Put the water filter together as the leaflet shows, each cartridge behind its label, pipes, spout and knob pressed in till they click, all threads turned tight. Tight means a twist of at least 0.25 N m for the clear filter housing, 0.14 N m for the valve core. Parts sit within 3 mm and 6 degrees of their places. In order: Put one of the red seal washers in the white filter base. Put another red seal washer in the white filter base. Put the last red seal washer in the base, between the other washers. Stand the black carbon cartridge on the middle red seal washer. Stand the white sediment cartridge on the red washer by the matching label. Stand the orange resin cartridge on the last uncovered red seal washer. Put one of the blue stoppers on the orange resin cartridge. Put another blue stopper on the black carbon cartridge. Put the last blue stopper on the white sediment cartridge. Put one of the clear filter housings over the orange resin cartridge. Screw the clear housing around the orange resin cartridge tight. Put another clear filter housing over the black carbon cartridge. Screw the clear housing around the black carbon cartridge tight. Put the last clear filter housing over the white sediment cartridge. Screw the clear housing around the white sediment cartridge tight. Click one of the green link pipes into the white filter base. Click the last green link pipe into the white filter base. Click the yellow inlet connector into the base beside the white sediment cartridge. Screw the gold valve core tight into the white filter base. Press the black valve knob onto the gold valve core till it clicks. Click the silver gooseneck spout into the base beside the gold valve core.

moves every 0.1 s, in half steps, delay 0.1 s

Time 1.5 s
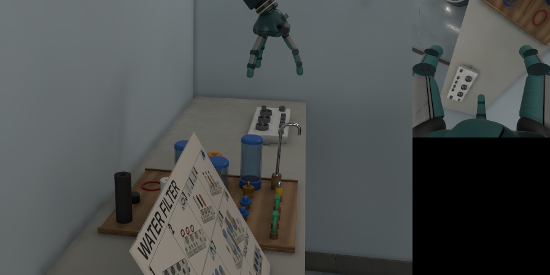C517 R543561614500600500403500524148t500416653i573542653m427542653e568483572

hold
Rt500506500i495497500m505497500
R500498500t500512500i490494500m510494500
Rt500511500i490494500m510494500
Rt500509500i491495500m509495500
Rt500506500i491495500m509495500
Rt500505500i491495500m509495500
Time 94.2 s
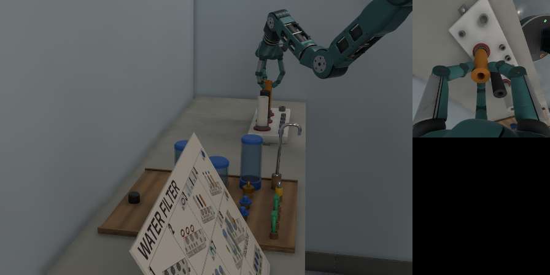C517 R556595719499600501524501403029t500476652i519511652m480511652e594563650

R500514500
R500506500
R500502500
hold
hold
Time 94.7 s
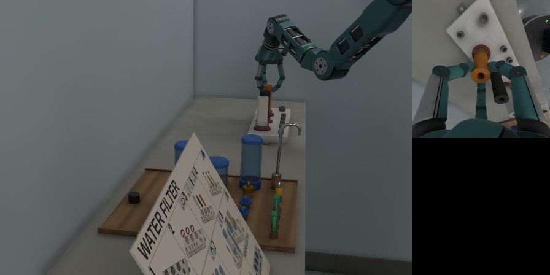C517 R556598719500600501524501403029t500476652i519511652m480511652e595564649

Rt500508497i490494496m510494496
Rt500499500i499500500m501500500
Ri501500500m499500500
Rt500499500i501501500m499501500
Rt500499499i501501499m499501499
Rt500498499i502501499m498501499
Rt500497500i503502500m497501500
Ri502501500m498501500
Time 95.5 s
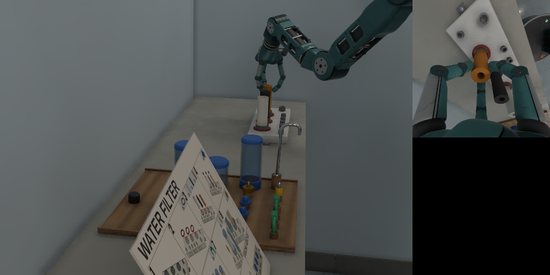C517 R556598719499600501524501403035t500473651i521512652m478513652e595564649

Ri503502500m498501500
Rm498501500
hold
hold
R500488500
R500472497
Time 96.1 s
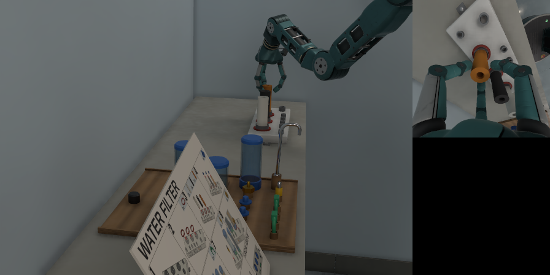C517 R556598719499600501524501403042t500471652i525515652m475515652e595564649

R494458479
R487456456500496500500t500501501i498499501m502499501
R477466424502492501500t500507501i494496501m507496501
R469476396500490503500t500501500i498499499m502499499
R466486378500490503500t500508497i490494496m510494496
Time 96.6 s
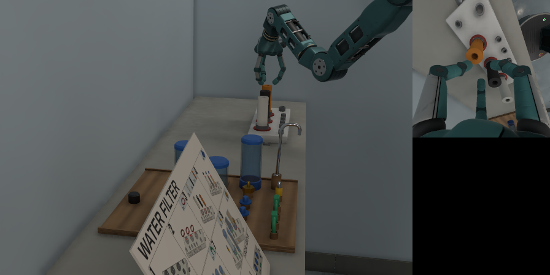C517 R554589710499600502527502404038t500473653i524514653m476514653e593565646

R467490374500488503500t500504500i496498500m504498500
R465494373499488504500t500503501i498499501m502499501
R467496374499488504500t500502502i500500502m500500502
R468498372499488504500t500505498i494496497m506496497
R468498372500488503500t500501500i499499500m501499500
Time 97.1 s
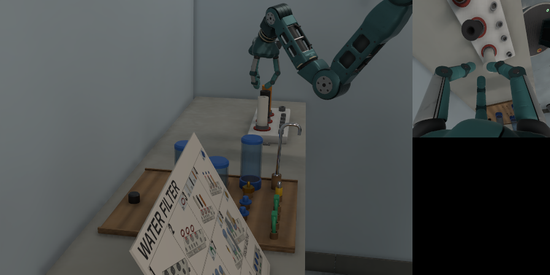C517 R545586677494600503537504407025t500479653i518510652m482510652e591575629

R468498372502488504500
R468498372501488506500
R467498374499488504500
R464496374500488503500
R464496374502490504500
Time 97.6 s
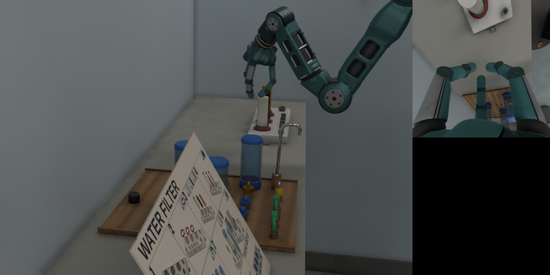C517 R536585643490599504547508412022t500480653i517510652m483510652e591579612

R463496376502490504500
R463494376502490504500
R465494375502490504500
R470496374501488506500
R475496373501488506500
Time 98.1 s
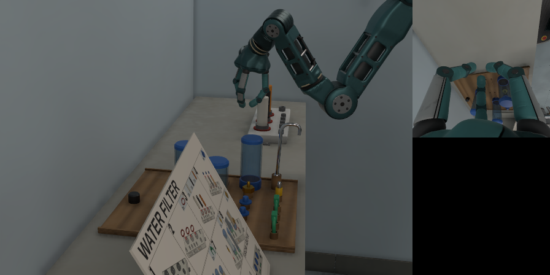C517 R526584609486599505554512417022t500480653i517510652m483510652e587578595

R482496371501488506500
R489498372502488504500
R495504371502490504500
R500512371499492502500
R502526375
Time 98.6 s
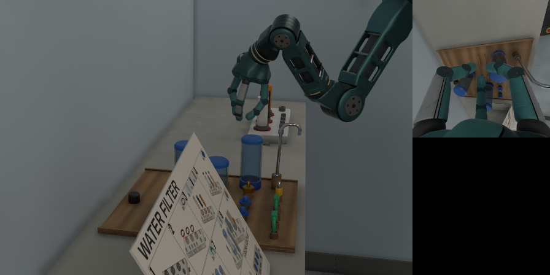C517 R522584574481598506562517423022t500480653i517510652m483510652e587575579

R503540380497502495500
R502560390493510489500
R498578405490516484500
R496588424491520480500
R495588444492522481500
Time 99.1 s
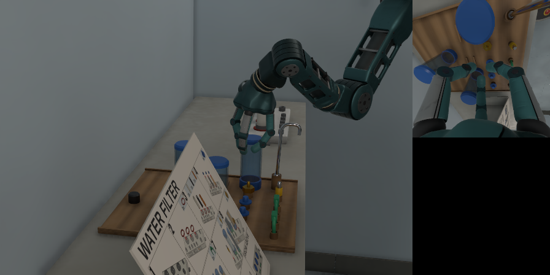C517 R522597544488599503559510420022t500480653i517510652m483510652e586570565

R495574465494518485500
R497556479496512492500
R499532492498506496500
R498516499
hold
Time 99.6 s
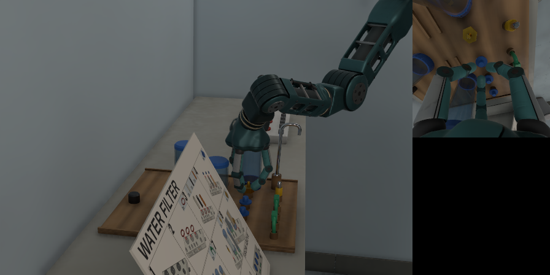C517 R522614534500600501548501412022t500480653i517510652m483510652e581563560

hold
hold
R503506500
R504510501
R504516501
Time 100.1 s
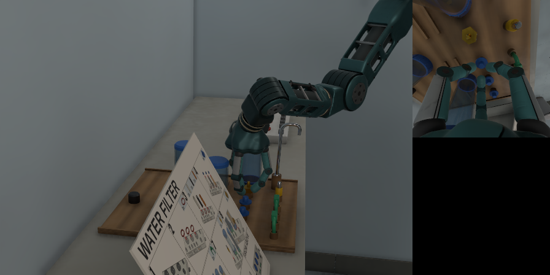C517 R522616534500600500548500412022t500480653i517510652m483510652e581563560

R500518500
R500520500
R500518500t500503500i498499500m502499500
R500514500t500505500i496498500m504498500
R500508500t500505500
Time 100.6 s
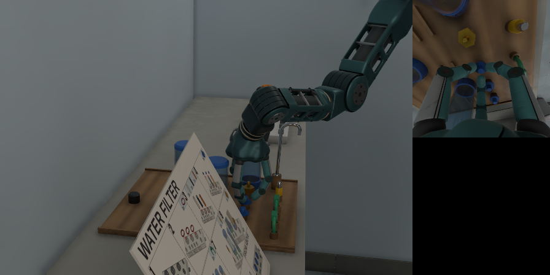C517 R522620534500600500548500412020t500482653i516509652m484509652e582564561

R500504500t500505500i496498500m504498500
Rt500505500i496498500m504498500
Rt500501500i500500499m504498500
Rt500504498i494497497m505497498
Rt500509495i488493493m510495494
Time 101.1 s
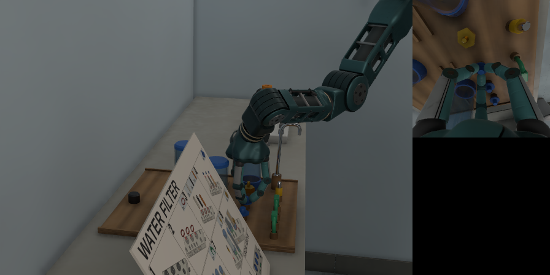C517 R522621534500600500548500412012t500486653i514508653m488507653e582564561

Rt500513493i484491491m513492491
R500498500t500509495i492495496m508495495
R500488500t500510495i492495496
R500474503m508495495
R502452510499496504500i491495495m509494495
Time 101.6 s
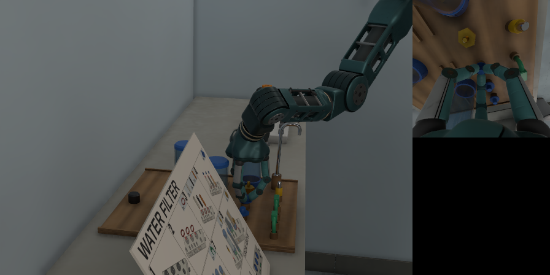C517 R522619534500600500548500412009t500487652i511506652m489506652e582564561

R503434518500490510500i491494495
R506416534502484517500t500510495i490494494m510493494
R506404549502480523500t500511494i489493493m511492493
R504402568502482523500t500512494i488492493m512492492
R499408582505484519500m512492492
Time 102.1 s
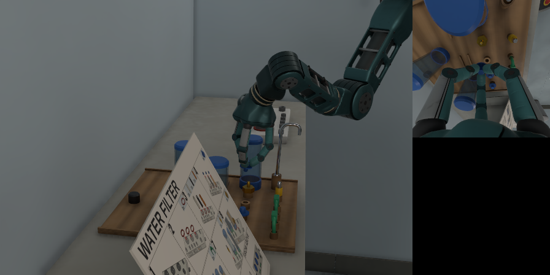C517 R523599543486599499558508419008t500487652i511506651m489506651e587570565

R493424596504490514500m512492492
R487442606504496508500m512492493
R484460617503502503500i488492493m512492493
R486474621503506500500i488492493m512492493
R492486623503510497500i488492493m512492493
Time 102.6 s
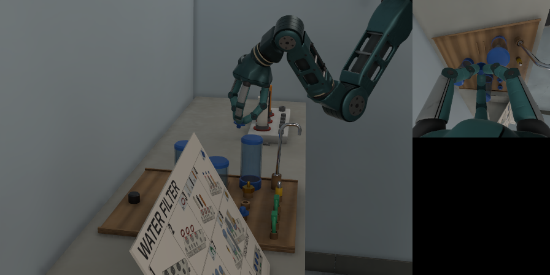C517 R520582570477597501561515422008t500487652i511506651m489506651e587574576

R496494624502512494500i488492493m512491493
R505500623501512493500i488492493m512491493
R513504622499510494500i488492493m512491492
R523506623499510494500i488492493m511491492
R529508622499510494500i489492493m511491492
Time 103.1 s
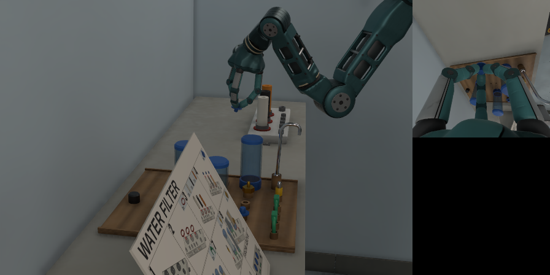C517 R521582603482598503554512417008t500487652i511506651m489506651e584576591

R534508619498510496500i489492493m511491493
R537506619498510496500i489492493m511491493
R540506618498508496500i489492493m511491493
R538506617499508494500i489492493m511491493
R537504619499510494500i489492493m511491493
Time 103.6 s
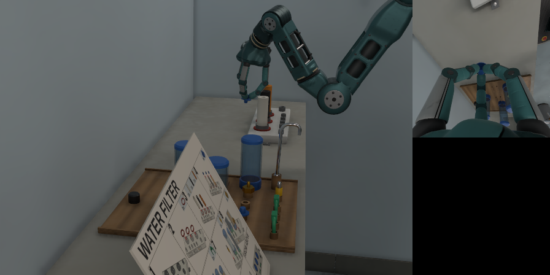C517 R531583636487599502547508412008t500487652i511506651m489506651e588578607

R537502619499510494500i489492493m511491493
R536500620499512494500i489492493m511491493
R534500619499512494500i489492493m511491493
R531498619499512494500i489492493m511490493
R534498619499512494500i489492493m511490493
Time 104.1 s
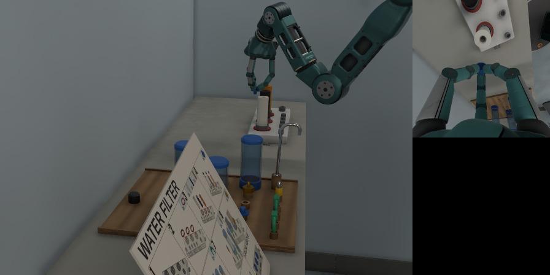C517 R541584668493600501539504408008t500487652i511506651m489506651e589575624

R534498619499510494500i489492493m511490493
R534498619501510496500i489492493m511490493
R535496617501510496500i489492493m511490493
R537498616501510496500i489492493m511490493
R533502605501510496500i489491493m511490493
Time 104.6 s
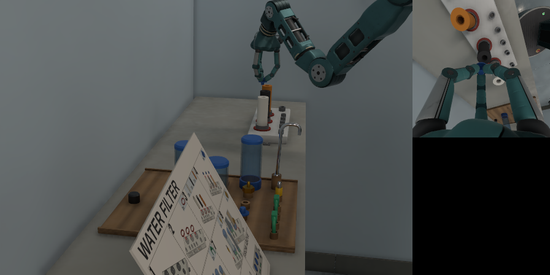C517 R550583700498600500530501405008t500487652i511506651m489506651e590567641

R529504591503508497500i489491493m510490493
R521510566501506498500i489491493m510490492
R513514544501504498500i489491493m510490492
R506514521i489491493m510490493
R501508506i489491493m510490493
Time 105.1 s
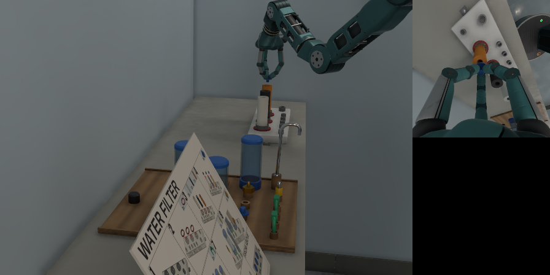C517 R556586719500600500524500403008t500487652i511506651m489506651e592560653

Ri489491493m510490493
R498502499i489491493m510489493
Ri489491493m510489493
R500500500i489491493m510489493
R500500500502500501500i489491493m510489493
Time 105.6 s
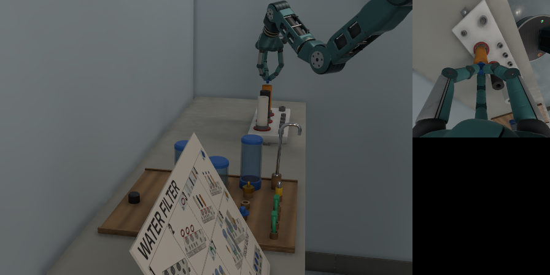C517 R556587719500600500524500403008t500487652i511506651m489506651e593560653

R501504498504500501500i490491493m510489493
R500510497507500501500i490491493m510489493
R500514497i490491494m510489493
R500514500i490492494m510489493
R499510502i490492494m510489493
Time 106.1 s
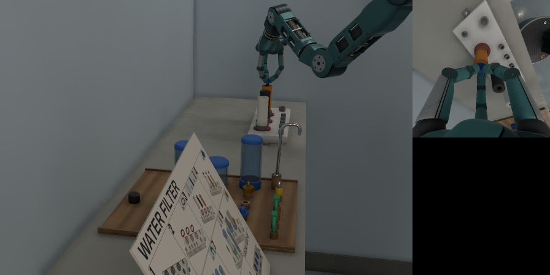C517 R556589719500600504524504403008t500487652i511506651m489506651e593562651

R500508500i490491494m510489493
Ri490491494m510489493
Ri490491494m510489493
Ri490491494m510489493
Ri490491494m510489493
Rt499514492i488490492m512488491
R500506500t499515492i486489491m513487491
R500510500i486489490m513486490
R501516498500500500500i486489491m513486490
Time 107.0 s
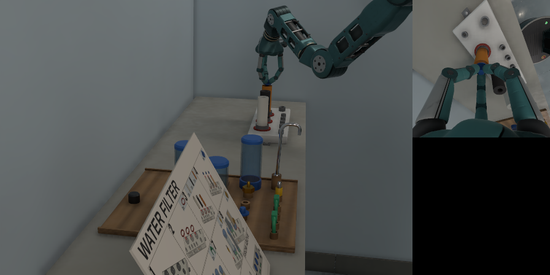C517 R556590719499600504524504403008t500488652i511506651m489506651e594563650

R501522498i486489491m513486490
R501528498i486489491m513486490
R500532500t499515492i487489491m513486490
R501536498t499515492i487489491m513486491
R501534498t499515492i487489491m513486491
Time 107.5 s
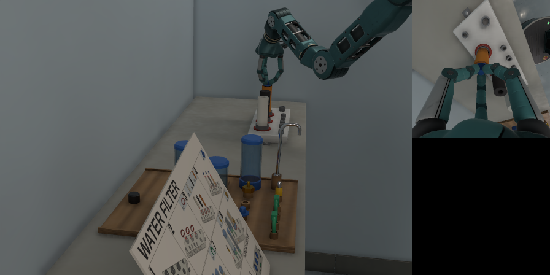C517 R556592719499600505524505403008t500488652i510506651m490506651e594563650

R501534498t500514493i484491490m516491490
R501536498
hold
hold
R501528498
R501522498
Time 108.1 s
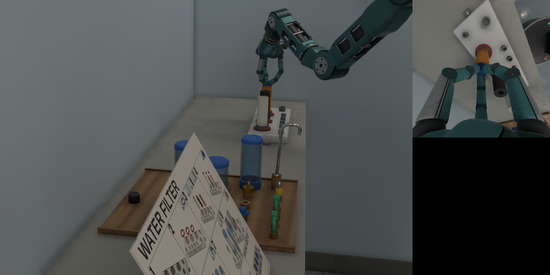C517 R556592719498600506524506403007t500488652i510506650m490506650e594564649

R501512498
R501504498t500511495i488493493m512493493
R501502498t500504498i496497498m504497498
R501500498t500499500i500500499m499500500
Rt500499500i501500500
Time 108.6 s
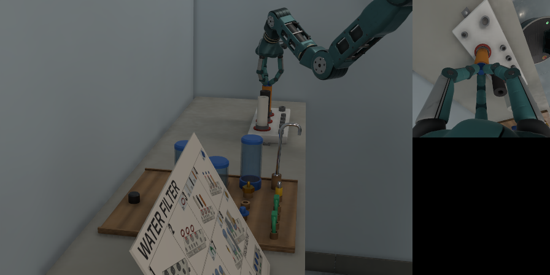C517 R556592719499600504524504403009t500487652i511506651m489506651e594563650

R500500500t500498500i501501500m499501500
R499496502t500498500i502501500m498501500
R499494502m498501500
hold
Rt500498500
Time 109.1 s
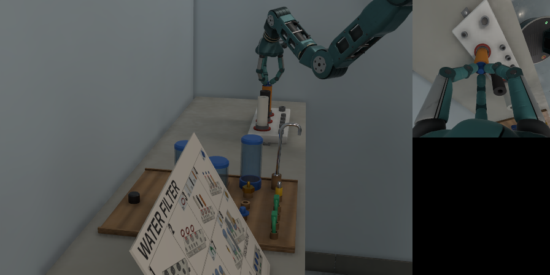C517 R556591719500600504524504403015t500484652i513508651m487508651e594563650

Ri502501501m498501501
Rt500498500i502501501m498501501
R500498500i502501501m498501501
R500488500t500499500i502501501m498501501
R499476494t500499500
R493474468500498500500t500499500
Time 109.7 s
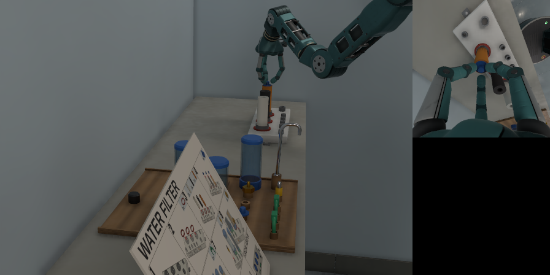C517 R556589719500600504524504403020t500481652i516509652m484509652e594563650

R483478439500494503500
R476486410500492503500
R470492392500492503500
R469498381500490503500
R469500378497490503500
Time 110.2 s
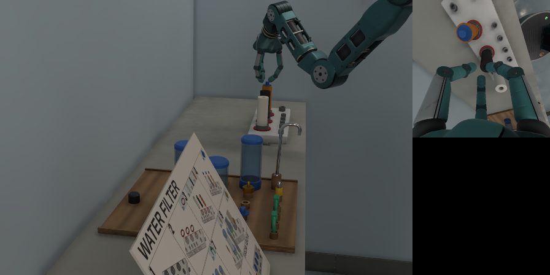C517 R551585698497600505530506405022t500480652i516509652m484509653e592568641

R470500376497490503500
R470500376499488504500
R471500375499488504500
R470500374500490503500
R471500375500490503500
